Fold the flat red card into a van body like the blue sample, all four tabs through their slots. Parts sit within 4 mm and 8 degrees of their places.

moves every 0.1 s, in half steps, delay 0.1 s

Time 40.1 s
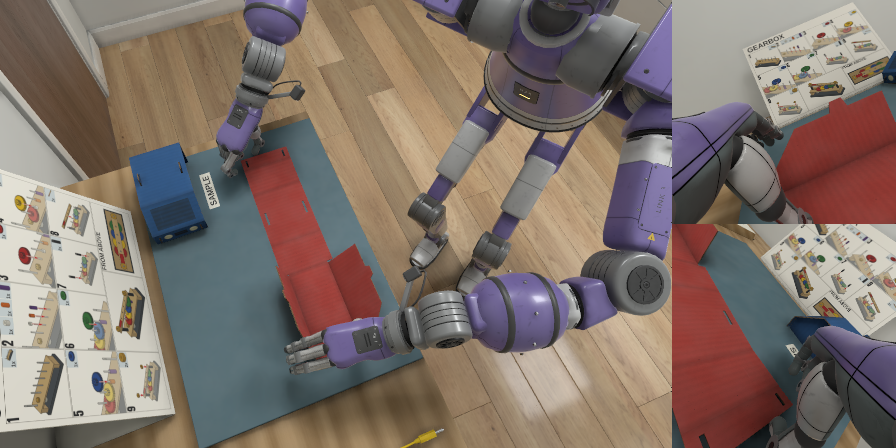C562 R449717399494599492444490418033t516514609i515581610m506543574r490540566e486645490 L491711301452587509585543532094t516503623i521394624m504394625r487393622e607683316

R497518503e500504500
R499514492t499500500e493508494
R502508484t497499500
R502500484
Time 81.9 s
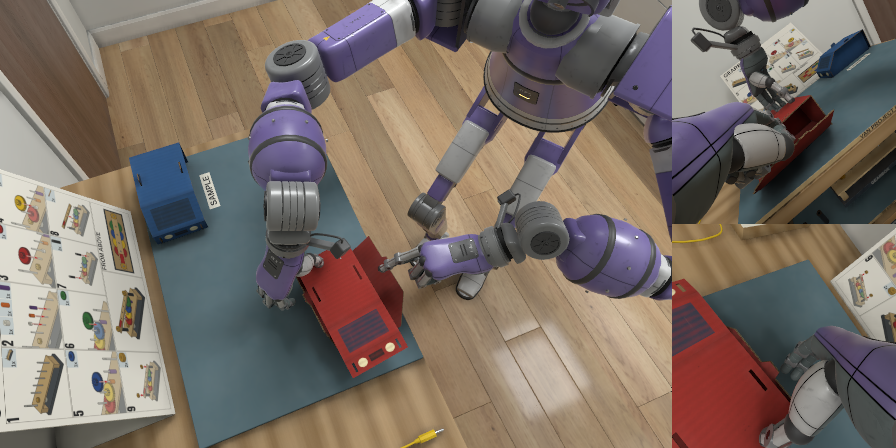C562 R482703326529591529435541436067t515506624i521588626m504588625r487588622e482660403 L532705329463593494592537515000t533419594i529390621m505461568r490463560e644685317

R510498503499502498500 Lt500503501
R524494505501506497500
R521494504t500501500 Lt499501500
R510494503502500499500
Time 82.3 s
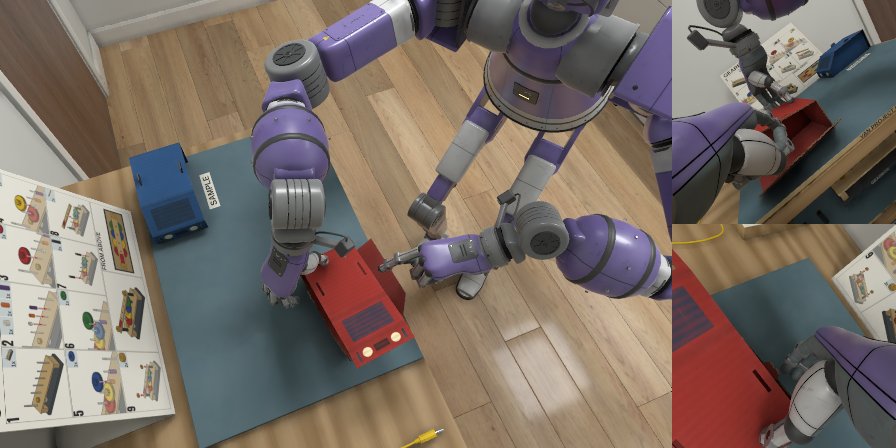C562 R486702327530591529434542438066t514507624i521588626m504588625r487588622e482660403 L532705329463593494592537515000t533422595i529390621m505460564r490463559e644685317

R504498498500494500500
R505502496500486500500t501499500
R506506493500484500500
R506508493498486501500
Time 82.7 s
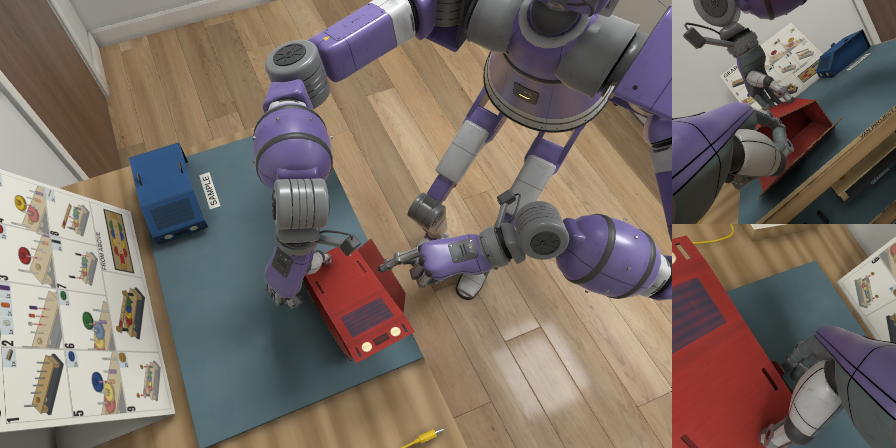C562 R487702326528591531439542433067t514506624i521588626m504588625r487588622e482660402 L532705329463593494592537515000t533422595i529390621m505460564r490463559e644685317

R505506496497492503500t501499500
hold
hold
hold
